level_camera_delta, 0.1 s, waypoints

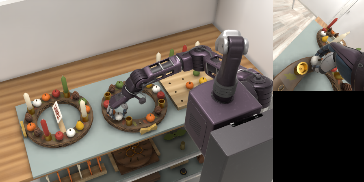R -89 1135 952, 1 100 -2, -97 0 -24, 29, tips 12 18 104, 21 59 105, 6 60 105, -8 36 47, -18 35 43. Base. Camera 2074, -1 72 69, 100 1 0

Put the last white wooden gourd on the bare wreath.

R500511500500500500485t503520495i498491498m500490497r500500500l501499501 B500500500
